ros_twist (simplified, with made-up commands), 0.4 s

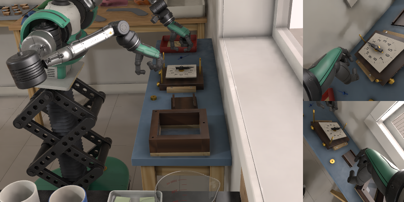R 423 -238 992, 0 0 -100, 91 42 1, 20, tips 16 23 106, 17 71 108, 6 44 74, -10 40 66, -21 39 60. L 535 104 946, 0 0 -100, -95 30 0, 13, tips 17 -27 106, 18 -66 108, 6 -44 74, -10 -40 66, -21 -39 60. Base. Camera 562 -1502 1552, -10 88 -47, 99 8 -7

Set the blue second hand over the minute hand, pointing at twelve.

right_twist: {linear: {x: 0.000, y: 0.000, z: 0.000}, angular: {x: 0.00, y: 0.00, z: 0.00}}
right_gripper: {position: 0.020}
right_thumb: {thumb_x: 0.000, thumb_y: 0.000, thumb_z: 0.000}
right_index: {index_x: 0.000, index_y: 0.000, index_z: 0.000}
right_middle: {middle_x: 0.000, middle_y: 0.000, middle_z: 0.000}
right_ring: {ring_x: 0.000, ring_y: 0.000, ring_z: 0.000}
right_little: {little_x: 0.000, little_y: 0.000, little_z: 0.000}
left_twist: {linear: {x: -0.002, y: 0.221, z: -0.065}, angular: {x: 0.01, y: 0.01, z: -0.65}}
left_gripper: {position: 0.013}
left_thumb: {thumb_x: 0.000, thumb_y: 0.000, thumb_z: 0.000}
left_index: {index_x: 0.000, index_y: 0.000, index_z: 0.000}
left_middle: {middle_x: 0.000, middle_y: 0.000, middle_z: 0.000}
left_ring: {ring_x: 0.000, ring_y: 0.000, ring_z: 0.000}
left_little: {little_x: 0.000, little_y: 0.000, little_z: 0.000}
cmd_vel: {linear: {x: 0.000, y: 0.000}, angular: {z: 0.000}}
